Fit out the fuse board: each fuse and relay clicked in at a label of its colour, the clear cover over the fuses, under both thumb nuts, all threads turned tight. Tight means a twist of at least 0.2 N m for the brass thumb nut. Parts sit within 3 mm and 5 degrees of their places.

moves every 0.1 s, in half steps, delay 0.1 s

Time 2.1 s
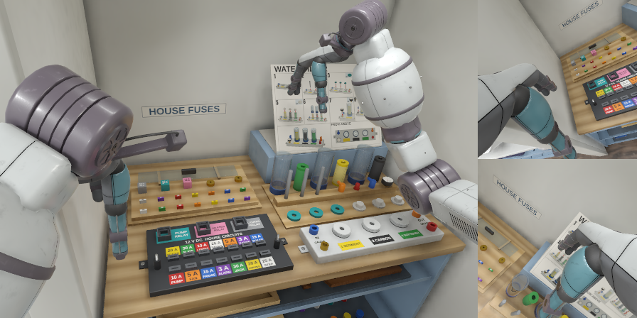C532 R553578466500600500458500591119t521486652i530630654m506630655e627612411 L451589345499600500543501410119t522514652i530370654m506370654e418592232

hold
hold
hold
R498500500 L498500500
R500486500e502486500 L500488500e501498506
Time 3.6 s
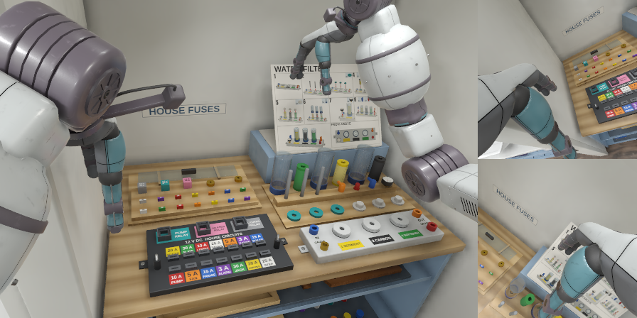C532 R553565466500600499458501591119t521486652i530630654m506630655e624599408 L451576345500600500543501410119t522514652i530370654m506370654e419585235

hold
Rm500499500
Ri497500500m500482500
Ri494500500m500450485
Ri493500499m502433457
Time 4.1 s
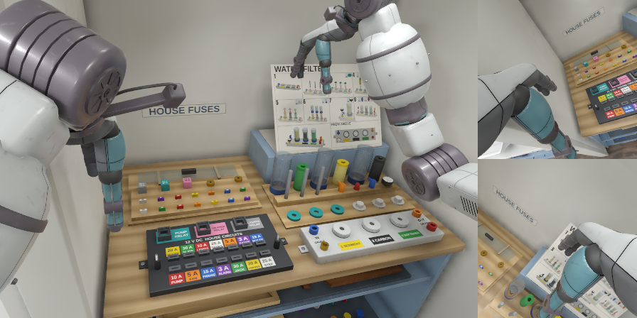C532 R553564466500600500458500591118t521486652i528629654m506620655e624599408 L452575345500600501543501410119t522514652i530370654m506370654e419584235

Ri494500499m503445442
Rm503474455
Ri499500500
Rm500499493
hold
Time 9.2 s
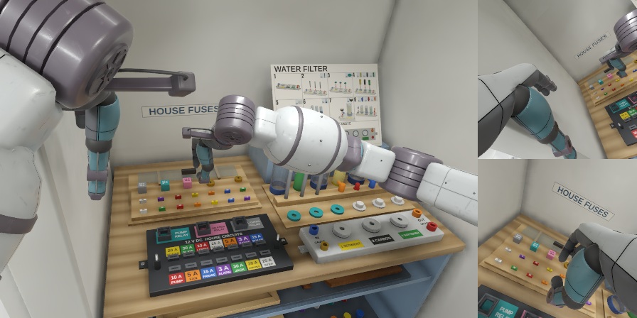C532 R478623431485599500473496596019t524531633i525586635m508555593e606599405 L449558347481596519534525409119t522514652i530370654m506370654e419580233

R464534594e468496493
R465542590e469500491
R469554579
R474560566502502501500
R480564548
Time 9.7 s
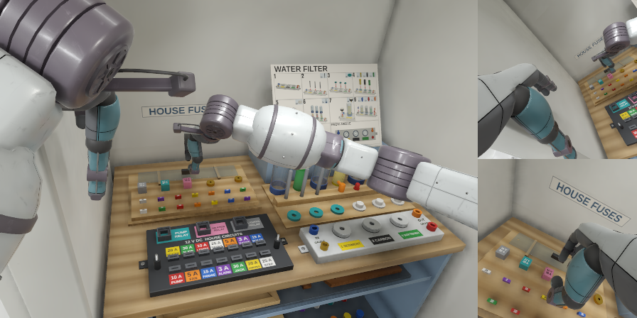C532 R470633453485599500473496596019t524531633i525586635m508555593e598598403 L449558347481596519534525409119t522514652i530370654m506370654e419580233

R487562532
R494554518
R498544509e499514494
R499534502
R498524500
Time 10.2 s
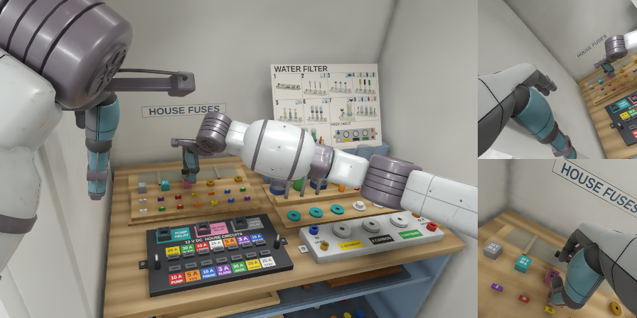C532 R468646459485599501474495596019t524531633i525586635m508555593e594603400 L449558347481596519534525409119t522514652i530370654m506370654e419580233

hold
R500504500
hold
hold
R500510500t500501500i500498500
R500522502t500505500i500495500
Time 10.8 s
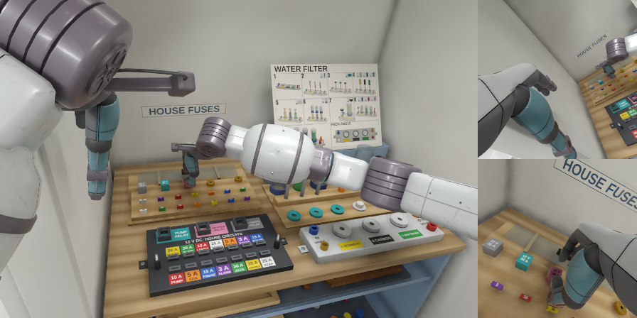C532 R467649459484599501474495596019t524531633i525586635m508555593e594604400 L449558347481596519534525409119t522514652i530370654m506370654e419580233

R500530500
R500526500i501495500
R500520500i501495500
R500512500t500496500i501495500
Ri500495500
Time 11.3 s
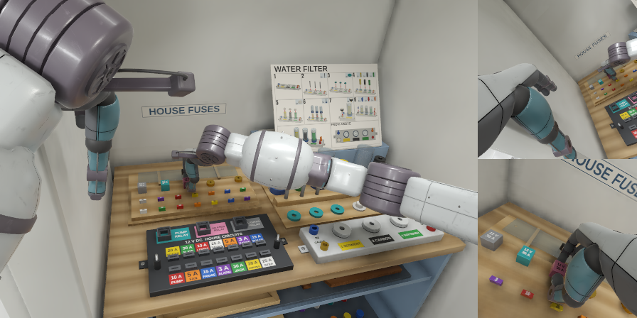C532 R467655459484599501474495596012t524535633i526579635m508555593e594606398 L449558347481596519534525409119t522514652i530370654m506370654e419580233

R500502500t500501499i500499499m500500499
Rt501507499i501496498m500500496
Rt501511497i501493496
Ri501492496m500500496
Rt501510497i502490496m500500496
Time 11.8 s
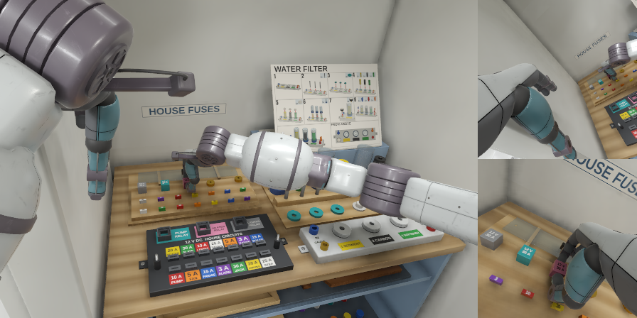C532 R467655459484599501474495596010t524535633i526577635m508555590e594607398 L449558347481596519534525409119t522514652i530370654m506370654e419580233

R500498500i502490496m500500496
R500490500m500500496
R500480500m500500496
R503464493500502500500
R506454482m500500496e511480512
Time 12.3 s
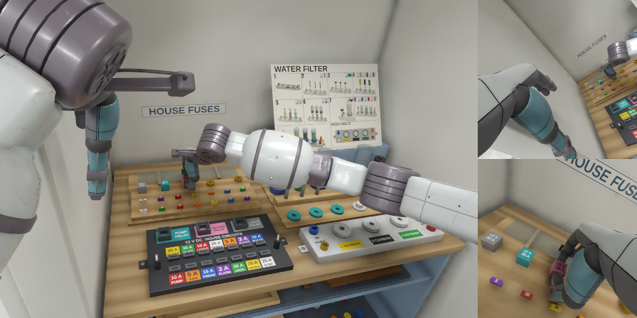C532 R467652459484599501474495596010t524536633i527577635m508555583e594606399 L449558347481596519534525409119t522514652i530370654m506370654e419580233

R514452462
R523456439m500501497
R531468419
R534474406498502499500e541512507
R538486399e538514506
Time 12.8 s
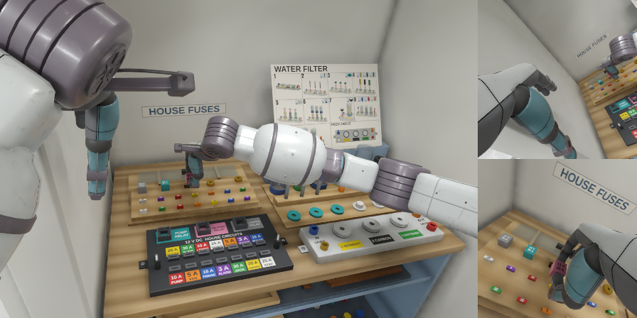C532 R472642445484599502475494597010t524536633i527577635m508556579e600605401 L449558347481596519534525409119t522514652i530370654m506370654e419580233

R538492397498502499500e533516503
R535502402e528522498
R532506408498502499500e521522495
R529514420e515522494
R523518431
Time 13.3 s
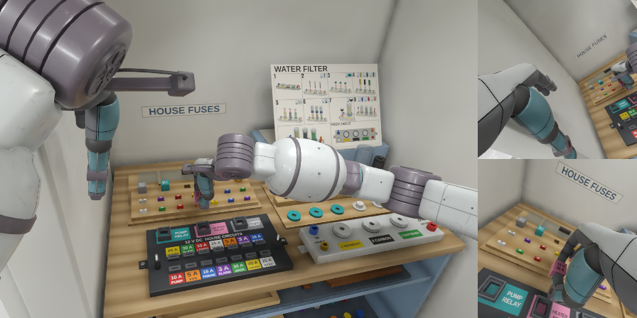C532 R481640421484599502477494597010t524536633i527577635m508556579e609610401 L449558347481596519534525409119t522514652i530370654m506370654e419580233

R518524446
R514524462
R508522480498502499500
R502520491
R500512498
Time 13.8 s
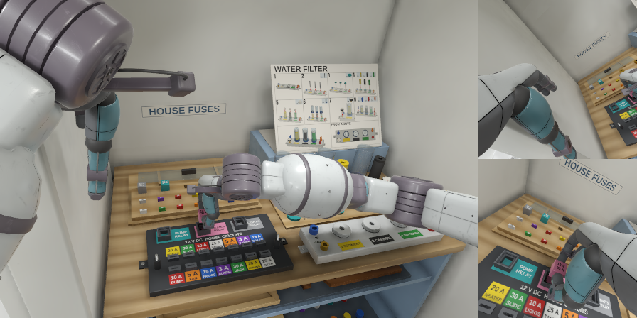C532 R485646411484599501478495597010t524536633i527577635m508556579e612615400 L449558346481596519534525409119t522514652i530370654m506370654e419580233

hold
hold
hold
R502504500502500500500
R502508500
R502514500
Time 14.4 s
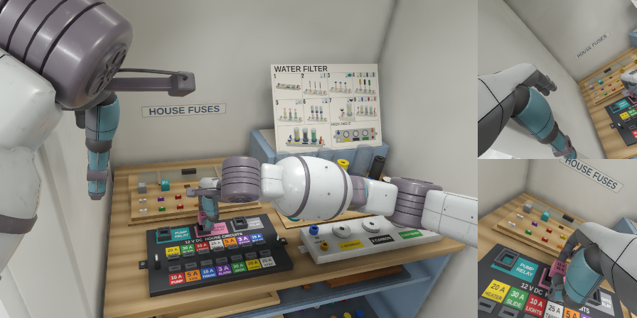C532 R485647410485599501478495597010t524536633i527577635m508556579e612616399 L449558347481596519534525409119t522514652i530370654m506370654e419580233

R500514502
R500514502e502498501
R500510500e502496501
Re500498502
hold
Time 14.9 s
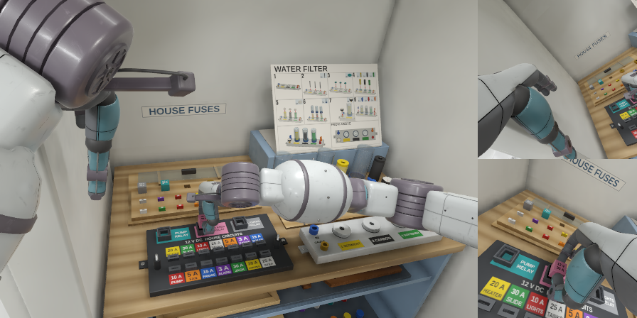C532 R485650410485599502478495597010t524536633i527577635m508556579e612617399 L449558346481596519534525409119t522514652i530370654m506370654e419580233

hold
hold
Rt501507497i501493497
Rt500502499i500497499
Rt500499500i500501500
hold
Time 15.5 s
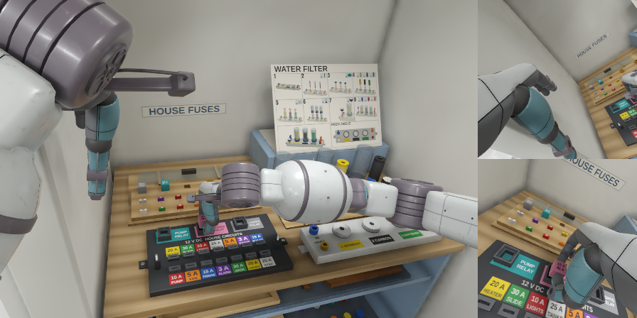C532 R485650410485599502478495597010t524536633i527577635m508556579e612617399 L449558346481596519534525409119t522514652i530370654m506370654e419580233

Rt500498500
Ri500501500
Rt500496500i500503500
Rt500493501i499508500m500499504
Rt500495500m500499508
Rt500499500m500498509
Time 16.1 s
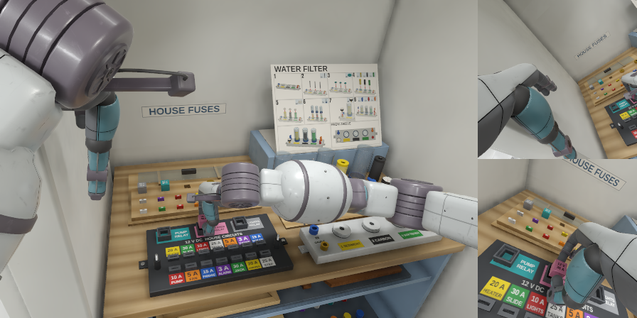C532 R485651410485599502478495597017t524531633i527582635m508556580e612617399 L449558347481596519534525409119t522514652i530370654m506370654e419580233

R500498500t500502500i499501500m500500508
R500488500m500500506
R500476500
R500466500498496499500m500500502
R501466498496494499500
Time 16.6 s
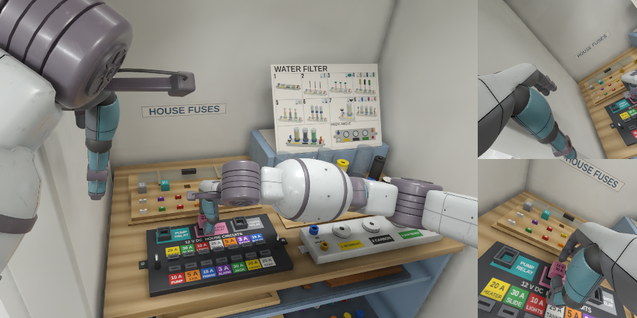C532 R485648411485599502478495597020t524530633i525586635m508554592e612616399 L449558347481596519534525409119t522514652i530370654m506370654e419580233

R503476487493494497500
R506490472493494497500
R505500468496496499500
R505510476
R504518489
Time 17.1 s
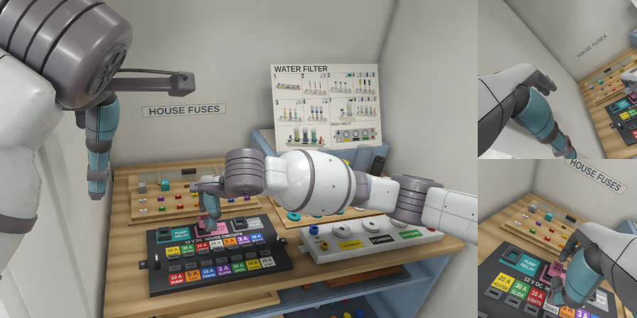C532 R486643406486599497473499596019t524530634i525586635m508554592e612615400 L449558347481596519534525409119t522514652i530370654m506370654e419580233

R501520496e504504499
R500518500e504502499
R500518500e503504497
R500524500e505510495
R500528500e505512495
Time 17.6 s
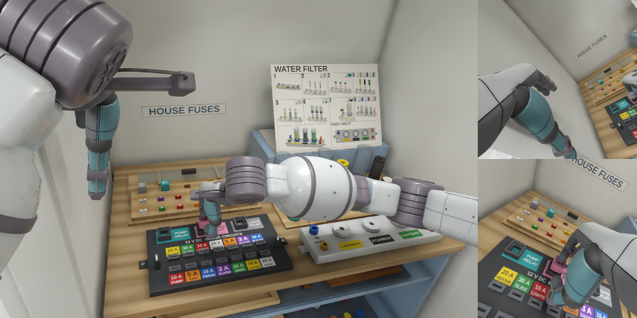C532 R486647405486599497474499596019t524530634i526585634m508554592e613616399 L449558346481596519534525409119t522514652i530370654m506370654e419580233

R500530500i499502503e503512495
R500534498e503514495
R501534498i499503504e503512495
Ri499503505
Ri499503505
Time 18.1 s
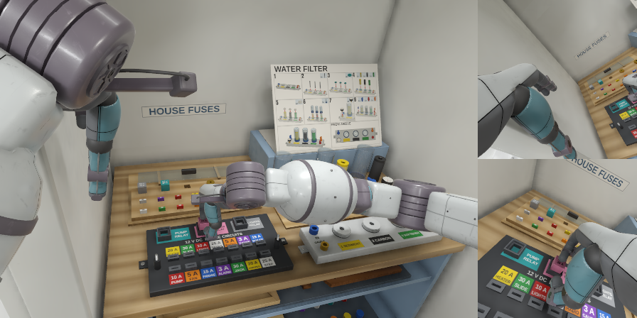C532 R486649405485599498474498596019t524530634i526585633m508554592e613617399 L449558346481596519534525409119t522514652i530370654m506370654e419580233

hold
R500524498i498504506
R500518498i498505506
R500512498
R500508498i498506506
R500506500
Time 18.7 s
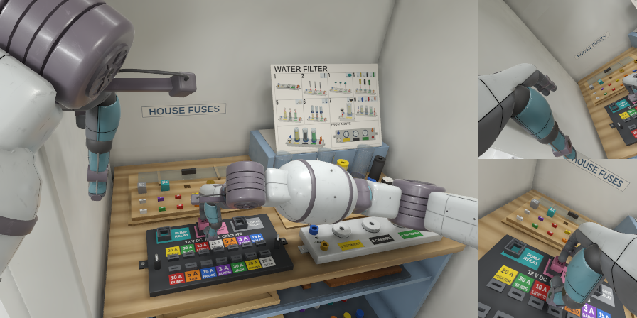C532 R486648405485599498474498596019t524530634i525585635m508554592e613617399 L449558346481596519534525409119t522514652i530370654m506370654e419580233

R500506500
R500504500
R500496502
R497488505i499505502
R486480520i499504500
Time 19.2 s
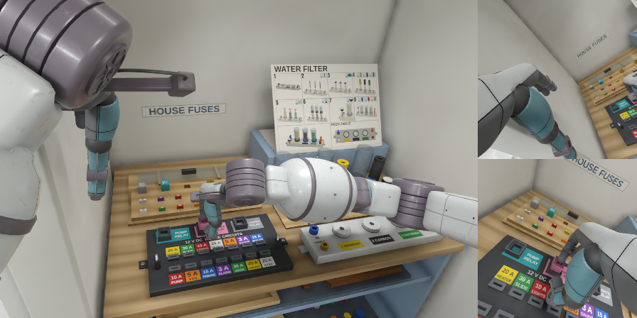C532 R486647404486599497473499596021t524530634i524589639m508554592e613617399 L449558346481596519534525409119t522514652i530370654m506370654e419580233

R473474535500500500500i501498497e479476507
R460476557502500501500i501496497e469470507
R448484569i501496497e462472505
R439492584e453474501
R435496591502502501500e446472496
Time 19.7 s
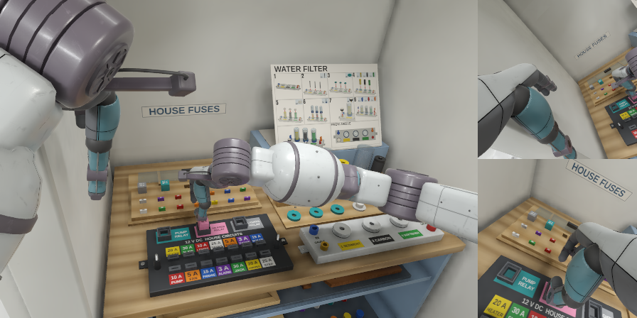C532 R477642417486599497473499596020t524530634i525587636m508554592e607611400 L449558346481596519534525409119t522514652i530370654m506370654e419580233

R431498594e441472493
R433502591504500501500e438474490
R436508589e438476488
R439508584505500503500e439476483
R446512576e443480482
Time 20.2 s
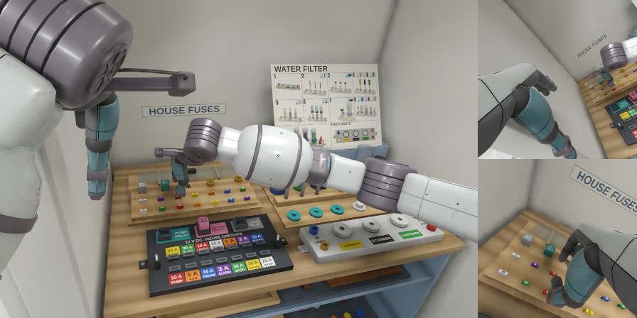C532 R461642440486599498474498596020t524530634i525586635m508554592e591604399 L449558346481596519534525409119t522514652i530370654m506370654e419580233

R453514564e446482482
R464520549505502503500e457490481
R472518537
R485522522
R492522510
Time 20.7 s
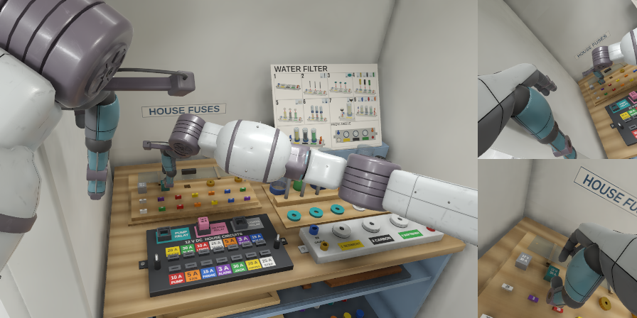C532 R451646454485599500474496597020t524530634i525586635m508554592e578599394 L449558347481596519534525409119t522514652i530370654m506370654e419580233

R499514504502500501500
hold
hold
hold
R498510500i500498500
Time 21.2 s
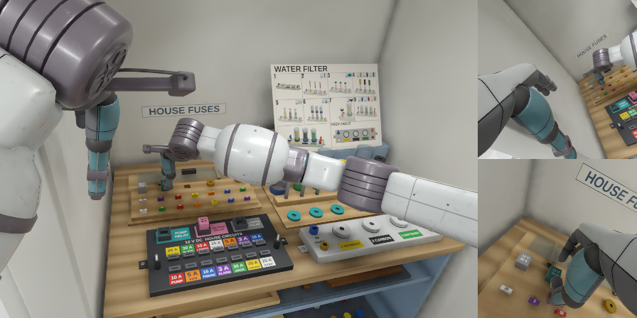C532 R451648455485599501474495597020t524530634i525586635m508554592e577600393 L449558347481596519534525409119t522514652i530370654m506370654e419580233

R498522500t500503500i501495500
R498528499t500504500
R500526500t500504500i501495500
R500520500t500503500i500495500
R500514500t500502500i500495500
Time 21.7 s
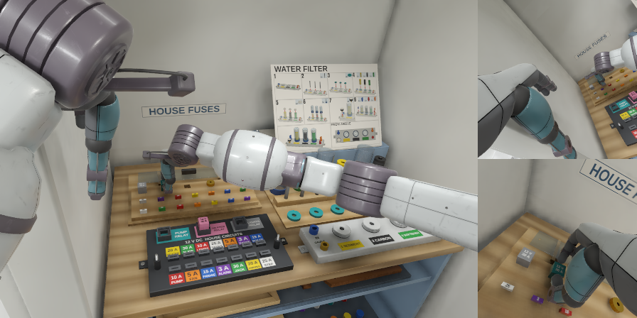C532 R451654455485599501474495597013t524534634i526580635m508554592e576602392 L449558347481596519534525409119t522514652i530370654m506370654e419580233

Ri500495500
Rt500501499i500497499m500500499
Rt501505497i501494497m500500496
Rt501509496i502492495
Rm500500496
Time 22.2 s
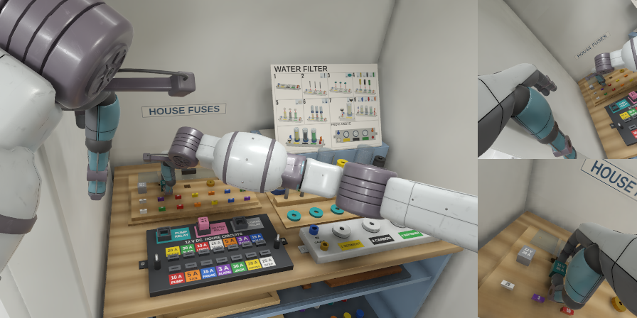C532 R450655455485599501474495597010t524535633i526577635m508554590e576603392 L449558346481596519534525409119t522514652i530370654m506370654e419580233

Rt501510496i502490496m500500496
R500498500t501510497m500500496
R500490500m500500496
R500478498m500500496
R503464493
